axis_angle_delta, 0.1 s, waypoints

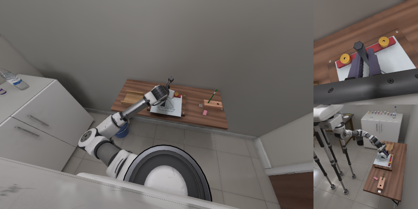R 764 28 108, 74 -18 -65, -23 -97 0, 12. Base. Camera 244 14 625, 60 11 -79, 18 -98 0

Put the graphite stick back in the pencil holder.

position: 1.0 -0.2 0.0; rotation: -0.06 -0.50 0.86 0.6; gripper: 0.0
base: 0.0 0.0 0.0
